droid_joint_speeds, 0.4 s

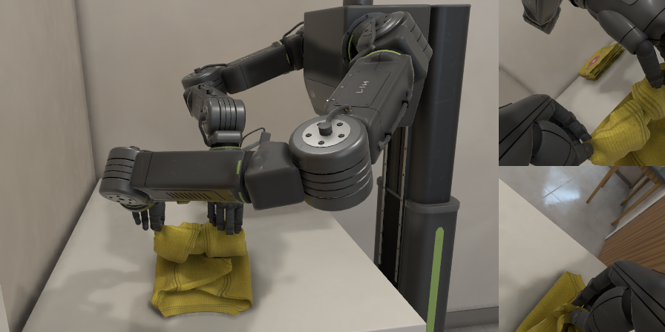R joints 71 -1 -94 95 66 -68 14, 344 164 122, -3 -28 -96, 10 96 -28, 0, tips 13 37 102, 16 50 106, 3 49 105, -11 42 103, -23 43 92. L joints 52 50 -64 86 -61 67 101, 483 159 128, -3 -28 -96, 11 95 -28, 0, tips 14 -39 102, 16 -50 106, 3 -46 104, -10 -43 103, -23 -44 92. Torso joints 755. Base. Camera 442 948 464, -16 -95 -28, -99 17 -2

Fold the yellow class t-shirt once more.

[-0.14, -0.21, -0.05, -0.37, -0.06, 0.03, -0.10, 1.00, 0.000, 0.000, 0.000, 0.000, 0.000, 0.000, 0.000, 0.000, 0.000, 0.000, -0.003, 0.000, 0.000, 0.000, 0.000, -0.14, -0.02, 0.04, -0.27, 0.11, 0.06, -0.34, 1.00, 0.000, 0.000, 0.000, 0.000, 0.000, 0.000, 0.000, 0.000, 0.000, 0.000, 0.000, 0.000, 0.000, 0.000, 0.000, 0.003, 0.000, 0.000, 0.000]
